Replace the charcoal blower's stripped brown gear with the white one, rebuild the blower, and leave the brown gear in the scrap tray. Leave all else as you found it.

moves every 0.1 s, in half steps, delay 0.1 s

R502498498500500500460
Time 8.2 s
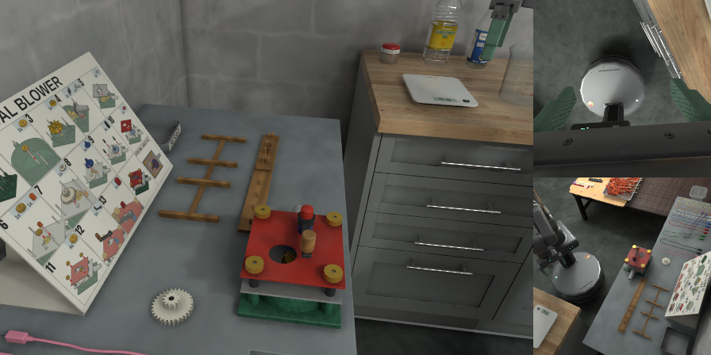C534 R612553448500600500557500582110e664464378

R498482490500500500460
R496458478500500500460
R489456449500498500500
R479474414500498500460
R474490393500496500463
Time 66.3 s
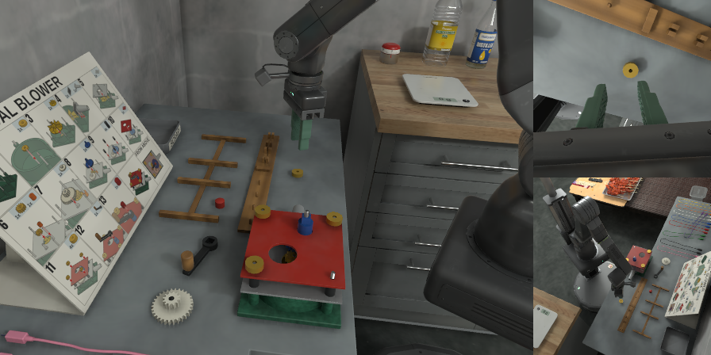C534 R520602440500600500474500597035e563475399

R476490396500528500500
R476498393498530500500
R475498391498530500500
R474500393500532500500
R476500393500532500500
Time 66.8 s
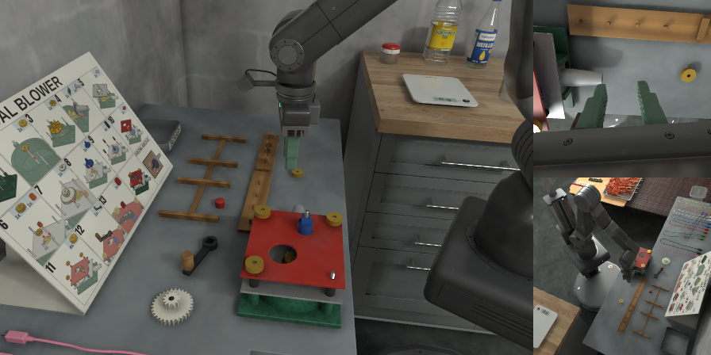C534 R512599412500600500501500600035e566471385

R476500393498532500500
R474500393498530500500
R474500393498530500500
R473500391498528502500
R476500393498526502500
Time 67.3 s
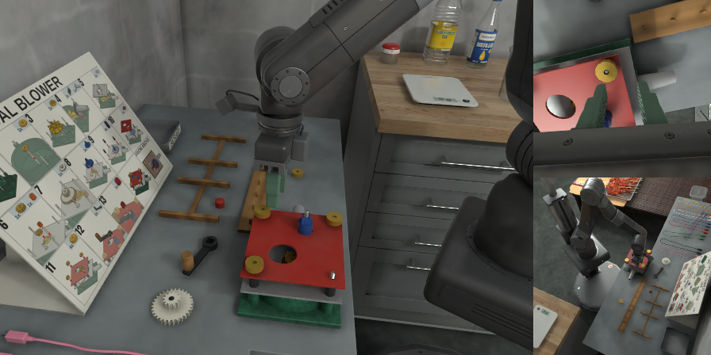C534 R505599383500600501530499595035e565471372

R476500395498524500500
R474500397498522500500
R477500411498518500500
R484500432498512500500
R491498457498506500500
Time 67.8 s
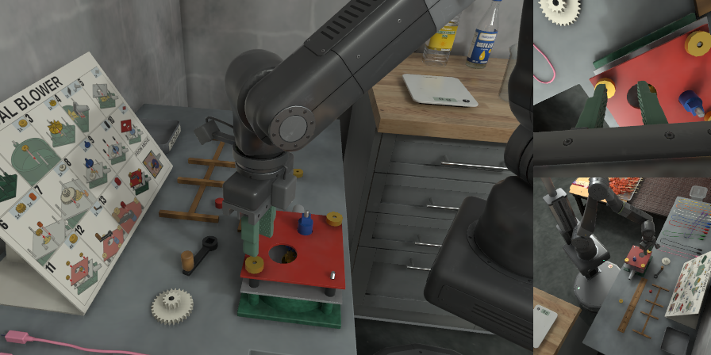C534 R498600356500600500548500588035e562473360

R497498482
hold
R500500502500500500500
hold
hold
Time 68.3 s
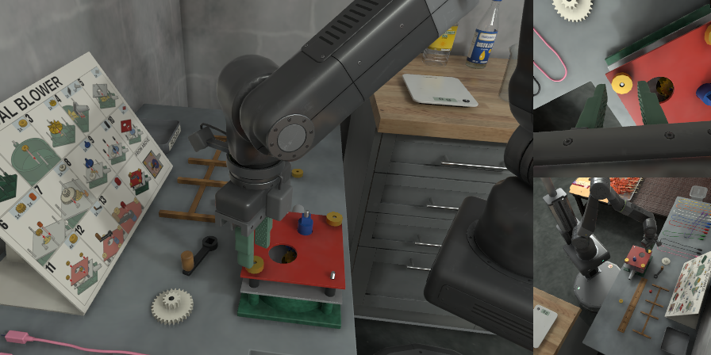C534 R497599352500600500550500587035e561474357

R502514502
R504526501
R504528501
R502520500
R502510502
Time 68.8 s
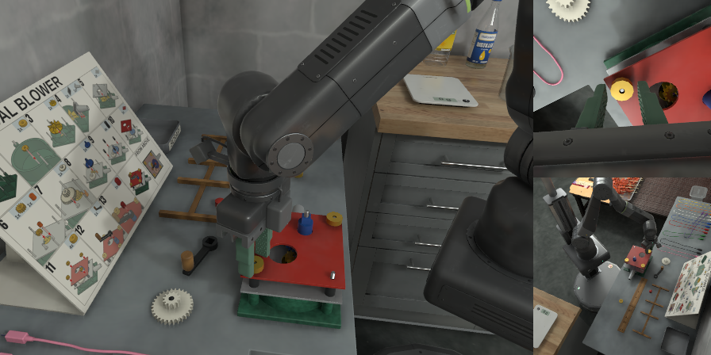C534 R497605352500600500550500587035e559476356

hold
hold
hold
R500500500500500500465
hold
hold
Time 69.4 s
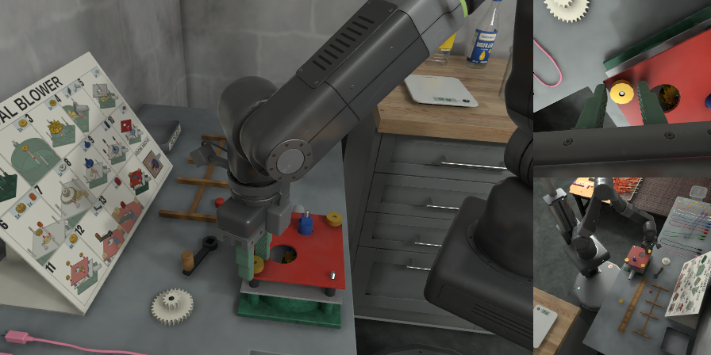C534 R497606352500600500550500587035e557477356

R502498502
hold
hold
R502498502500494500500
R502498502500454500500
